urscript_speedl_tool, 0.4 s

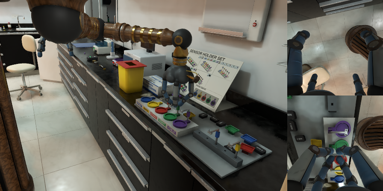R 162 392 862, 1 100 0, -97 1 25, 18, tips 0 -19 177, 18 -1 177, 0 19 177, -18 1 178. L -486 242 1184, 0 100 0, 90 0 -45, 195, tips 0 110 179, 110 0 179, 0 -110 179, -110 0 179. Base. Camera 506, 1 39 92, 100 -4 0

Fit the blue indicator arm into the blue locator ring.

speedl(in_tool([0.002, -0.003, -0.042, 0.00, 0.00, 0.00]), a=5) # right
rq_move(228) # right
set_thumb([0.000, -0.005, 0.000]) # right
set_index([-0.001, 0.002, 0.000]) # right
set_middle([0.000, 0.002, 0.002]) # right
set_ring([-0.001, -0.002, 0.001]) # right
speedl(in_tool([0.000, 0.000, 0.000, 0.00, 0.00, 0.00]), a=5) # left
rq_move(0) # left
set_thumb([0.000, 0.000, 0.000]) # left
set_index([0.000, 0.000, 0.000]) # left
set_middle([0.000, 0.000, 0.000]) # left
set_ring([0.000, 0.000, 0.000]) # left
set_base([0.000, 0.000, 0.000])
